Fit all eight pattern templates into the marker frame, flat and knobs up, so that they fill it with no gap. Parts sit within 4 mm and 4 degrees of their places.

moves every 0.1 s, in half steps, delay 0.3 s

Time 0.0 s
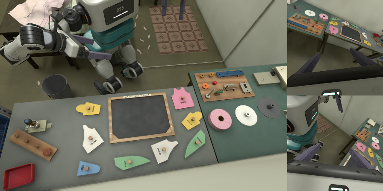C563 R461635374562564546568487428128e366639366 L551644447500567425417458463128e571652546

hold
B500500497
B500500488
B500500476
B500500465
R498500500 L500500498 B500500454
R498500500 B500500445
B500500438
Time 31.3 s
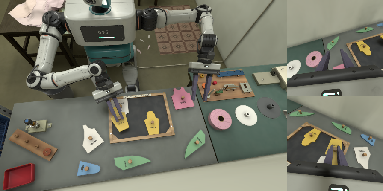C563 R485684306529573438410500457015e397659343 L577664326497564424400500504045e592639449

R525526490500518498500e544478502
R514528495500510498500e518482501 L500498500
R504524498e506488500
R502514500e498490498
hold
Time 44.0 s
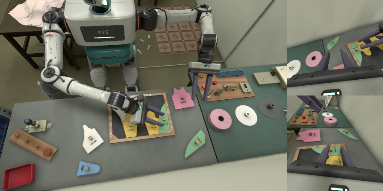C563 R535685307581557487484500401045e410647342 L577663326496564424400500505045e592638449

R426500450502536502500
R424500450500538502500
R424500450500538500500
R424502450502538500500
R424502450502538500500e474498502
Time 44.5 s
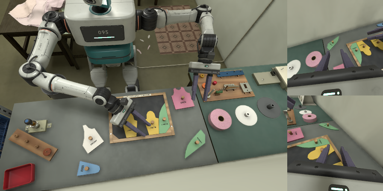C563 R514684293571558460451500413045e394640341 L577663326496564424400500505045e592638449

R424500450500536500500e478498504 Le500504498
R424498450500536502500e482502503
R424500450500538500500e486504503
R424500450500538500500e488504503
R424502452500536502500e494500500 Le500504500
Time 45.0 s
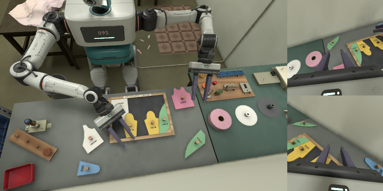C563 R492684278553558438424500435045e385640341 L577664326497564424400500505045e592639449

R424502452500536502500e498498500
R424500452500538500500e500496500
R422498452500538500500e504498500
R424500452500536500500
R430504455502534500500
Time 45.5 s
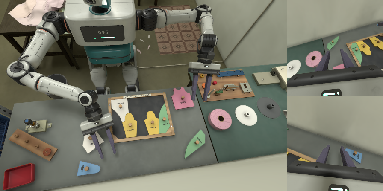C563 R471685264527558424406500466045e382641342 L577664326497564424400500505045e592639449

R439508463502530500500
R458514475500520500500
R477520488498510502500
R492516497498504502500
R500508500500502500500
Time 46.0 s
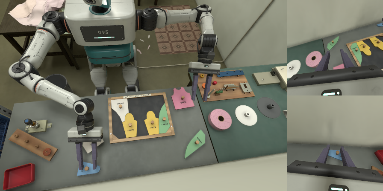C563 R450685251500559419400501501045e384642342 L577664326497564424400500505045e592638449

R502504500
hold
hold
hold
R500508500
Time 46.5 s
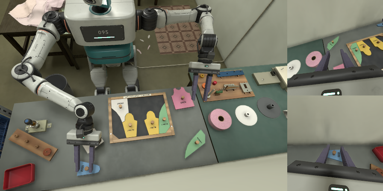C563 R448688250497559419400500504045e385643342 L577663326497564424400500505045e592638449

R500516500
R500524500
R502526500
R500522500
R500518500
hold
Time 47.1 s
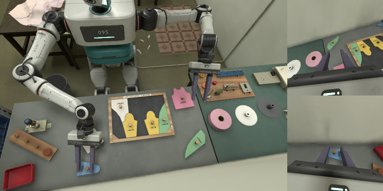C563 R448693250497559419400500504045e386646342 L577663326497564424400500505045e592638449

hold
hold
hold
R500500500500500500460
R500500500500500500460
R500500500500500500460
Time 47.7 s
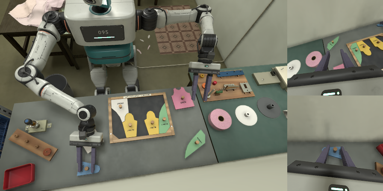C563 R448696250497559419400500504045e386647342 L577663326497564424400500505045e592638449

hold
R500500500500500500467
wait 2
R500492500
R500482500
R502462502500496500500
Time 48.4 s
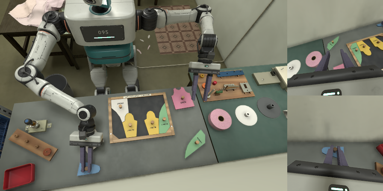C563 R448696250497559419400500504015e386647342 L577663326497564424400500505045e592638449

R509448507500492500500
R524452518500484500500e482468501
R536466525500474500500
R543482531500466500500
R547494534500464500500
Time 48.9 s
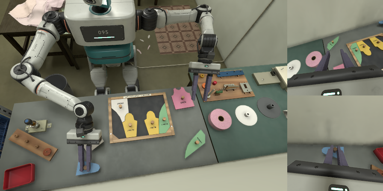C563 R450687251501559419400500499015e384643342 L577663326497564424400500505045e592638449

R549500536500462500500
R551502536500462500500
R549500536500462500500
R549500536502462500500
R549500536502462500500
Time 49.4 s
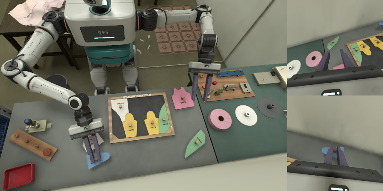C563 R463683261527559424406500467015e377640343 L577663326497564424400500505045e592639449

R549500536500462500500e490492503
R547500538500462500500e494490500
R547500538500464500500e500492500 Le500500500
R549502538500464500500e506494498 Le498502500
R549502538500462500500
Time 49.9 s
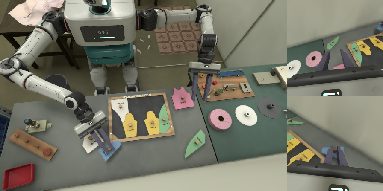C563 R476683271552559438424499435015e373640344 L577663326497564424400500505045e592639449

R547498536500462500500
R547498536500462500500
R547500538500462500500
R547502540500462500500
R547500540500462500500
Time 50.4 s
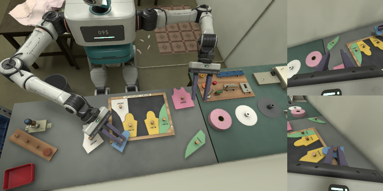C563 R491683283572559463455500411015e376639343 L577663326497564424400500505045e592639449

R547500538500462500500
R547502538500462500500
R545504539498462500500
R543508535498466500500
R537518531500470500500
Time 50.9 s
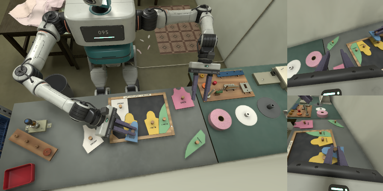C563 R503683293580559489486500401015e385646342 L577663326497564424400500505045e592639449

R526528522500480500500
R513532511500490500500
R504522504
R500512500
R500506500
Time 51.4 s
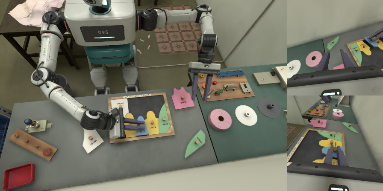C563 R512688301580559511513500401015e400651342 L577663326497564424400500505045e592639449

hold
hold
hold
R500502500500498500500
R500504502
R500506502
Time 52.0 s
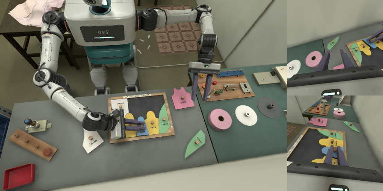C563 R512691301580559511514500401015e401653342 L577663326497564424400500505045e592639449

R500508502
R498510500
R500510500
R500508498
R500508498
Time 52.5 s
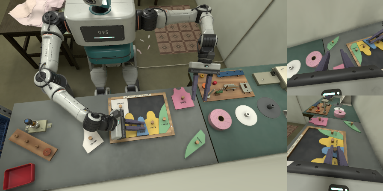C563 R512692302580559512514500401015e401654342 L577663326497564424400500505045e592639449

R500506500
R500504500
hold
hold
R500502500500500500529
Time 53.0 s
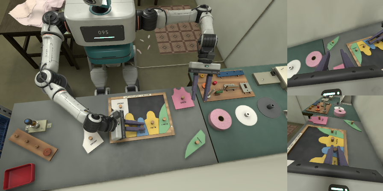C563 R512694301580559512514500401015e402655342 L577663326497564424400500505045e592639449

hold
hold
hold
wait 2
R500494500 L500500498500498500500
R500482500 L502500494500496500500
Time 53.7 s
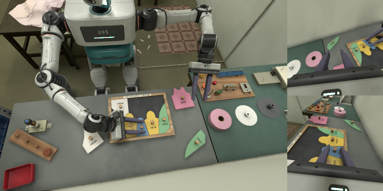C563 R512695301580559512514500401044e402655342 L577663326497564424400500505045e592639449

R498462500 L503500482500490500500
R492438501500502500500 L503500466500480500500
R476422500500506500500 L504500452498472500500
R454416502500510502500 L504500444498470500500
R438416503500514502500 L504500444498468498500
